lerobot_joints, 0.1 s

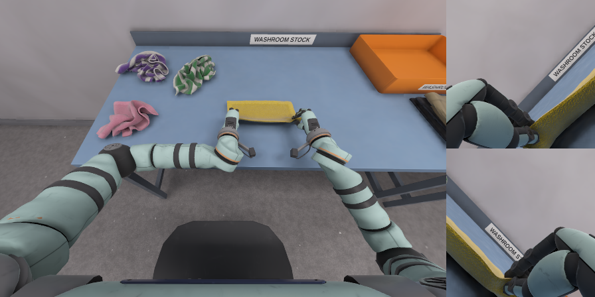R joints 10 38 -9 122 4 -43 56, 546 -272 841, 69 5 -72, 72 4 69, 0, tips 11 30 105, 18 41 105, 4 44 106. L joints 64 23 -73 105 7 -105 120, 547 -39 845, 68 -6 -73, -73 6 -68, 0, tips 14 -32 105, 19 -43 106, 3 -42 105. Torso joints 176. Base. Head 0 49. Camera 177 -1 1274, 48 0 -87, 0 -100 0
{"right_j1.pos": 9.8, "right_j2.pos": 38.1, "right_j3.pos": -9.2, "right_j4.pos": 122.0, "right_j5.pos": 3.6, "right_j6.pos": -42.7, "right_j7.pos": 55.6, "right_grip.pos": 0, "right_thumb_x.pos": 11.5, "right_thumb_y.pos": 30.4, "right_thumb_z.pos": 104.7, "right_index_x.pos": 18.1, "right_index_y.pos": 40.8, "right_index_z.pos": 105.1, "right_middle_x.pos": 4.0, "right_middle_y.pos": 44.0, "right_middle_z.pos": 105.6, "left_j1.pos": 63.8, "left_j2.pos": 23.0, "left_j3.pos": -72.9, "left_j4.pos": 105.1, "left_j5.pos": 7.4, "left_j6.pos": -104.8, "left_j7.pos": 120.4, "left_grip.pos": 0, "left_thumb_x.pos": 13.9, "left_thumb_y.pos": -31.8, "left_thumb_z.pos": 105.4, "left_index_x.pos": 18.7, "left_index_y.pos": -43.2, "left_index_z.pos": 105.9, "left_middle_x.pos": 3.5, "left_middle_y.pos": -42.0, "left_middle_z.pos": 105.5, "t1.pos": 175.9, "forward.pos": 0.0, "left.pos": 0.0, "turn_left.pos": 0.0, "pan.pos": 0.0, "tilt.pos": 48.7}

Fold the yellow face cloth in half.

{"right_j1.pos": 7.9, "right_j2.pos": 36.9, "right_j3.pos": -8.8, "right_j4.pos": 122.4, "right_j5.pos": 0.6, "right_j6.pos": -40.2, "right_j7.pos": 55.4, "right_grip.pos": 0, "right_thumb_x.pos": 18.3, "right_thumb_y.pos": 70.2, "right_thumb_z.pos": 80.3, "right_index_x.pos": 14.5, "right_index_y.pos": 15.4, "right_index_z.pos": 89.0, "right_middle_x.pos": 4.5, "right_middle_y.pos": 30.6, "right_middle_z.pos": 97.9, "left_j1.pos": 63.0, "left_j2.pos": 22.9, "left_j3.pos": -74.3, "left_j4.pos": 105.3, "left_j5.pos": 5.1, "left_j6.pos": -105.6, "left_j7.pos": 122.1, "left_grip.pos": 0, "left_thumb_x.pos": 18.6, "left_thumb_y.pos": -72.7, "left_thumb_z.pos": 79.9, "left_index_x.pos": 13.4, "left_index_y.pos": -14.1, "left_index_z.pos": 88.5, "left_middle_x.pos": 4.1, "left_middle_y.pos": -28.2, "left_middle_z.pos": 96.7, "t1.pos": 175.9, "forward.pos": 0.0, "left.pos": 0.1, "turn_left.pos": 0.0, "pan.pos": 0.0, "tilt.pos": 48.7}
